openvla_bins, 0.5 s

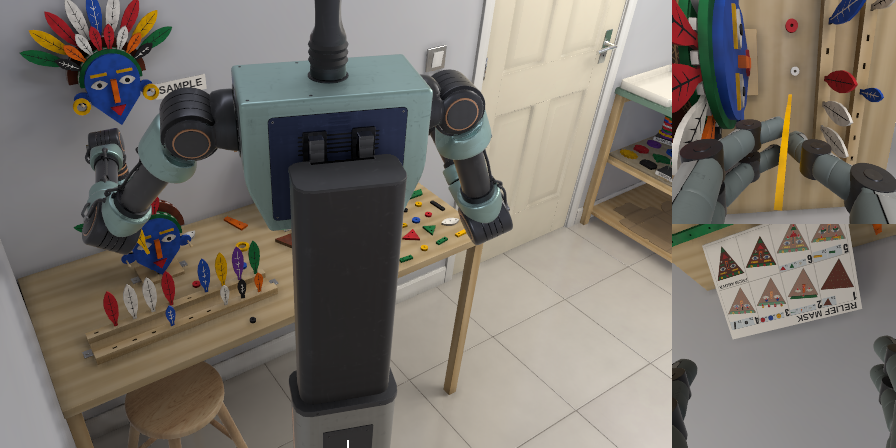R 118 -278 1678, -36 7 93, -93 10 -36, 126, tips 0 -75 146, 12 74 147, -12 74 147. L -521 6 1629, 10 83 55, 50 44 -75, 0, tips 0 9 145, 12 -6 146, -12 -7 146. Base. Camera 1979, 1 -81 -58

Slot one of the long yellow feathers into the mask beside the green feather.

128 128 128 128 128 128 255 128 128 128 128 128 128 128 128 128 50 92 105 158 148 93 0 128 128 128 128 128 128 128 128 128 128 128 128
